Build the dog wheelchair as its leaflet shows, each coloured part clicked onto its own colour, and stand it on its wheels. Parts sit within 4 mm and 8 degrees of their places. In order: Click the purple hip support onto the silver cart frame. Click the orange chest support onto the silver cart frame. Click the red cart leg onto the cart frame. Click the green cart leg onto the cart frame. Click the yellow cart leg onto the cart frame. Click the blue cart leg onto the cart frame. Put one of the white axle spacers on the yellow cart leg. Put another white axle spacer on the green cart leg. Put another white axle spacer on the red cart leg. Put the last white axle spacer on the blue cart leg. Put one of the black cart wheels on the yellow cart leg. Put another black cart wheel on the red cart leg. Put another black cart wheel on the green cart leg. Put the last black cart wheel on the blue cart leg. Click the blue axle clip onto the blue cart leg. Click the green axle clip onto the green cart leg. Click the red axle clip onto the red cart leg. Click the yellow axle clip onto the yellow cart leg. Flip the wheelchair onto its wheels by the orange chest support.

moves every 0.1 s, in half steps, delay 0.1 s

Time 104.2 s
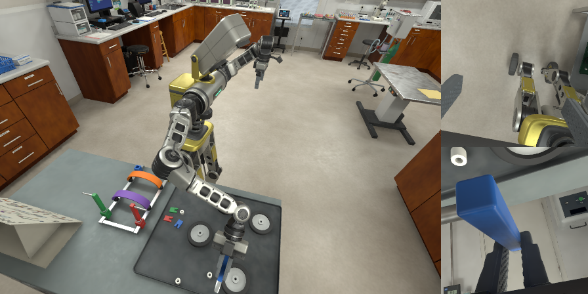C542 R499684298470565430592500460015e454616362 L562621520500600500460500408110e567597583

R497500501 B500500429
B500500425
R498500499 B500500423
B500500422
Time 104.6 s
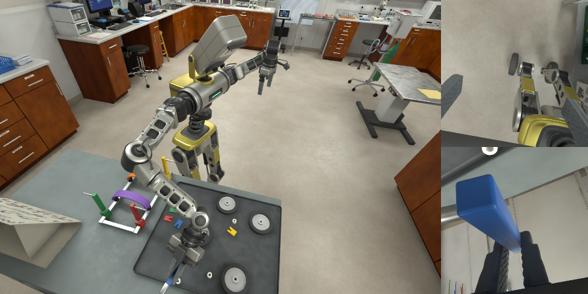C542 R456684298455565438581500441015e425616371 L566621500500600500441500419110e586597560

R500500500499502502500 B500500423
B500500427
B500500432
B500500438
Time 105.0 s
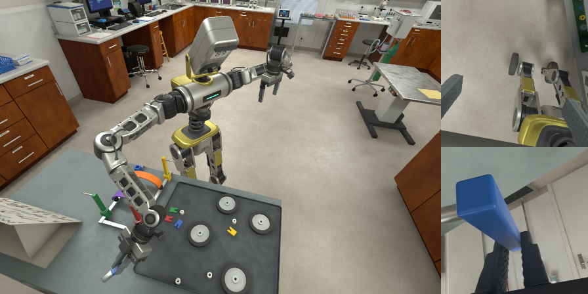C542 R412685307441564450565500424015e400616385 L566621479500600500424500435110e598597534

B500500446
B500500456
R503500499 B500500466
B500500477
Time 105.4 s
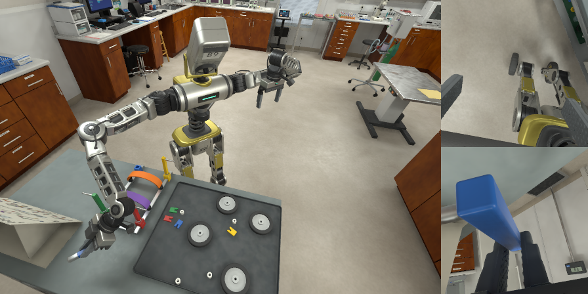C542 R385685319435564460552500415015e386616397 L563621466500600500415500448110e603597516

R503498499 B500500488
R504498498 L501500503
hold
hold
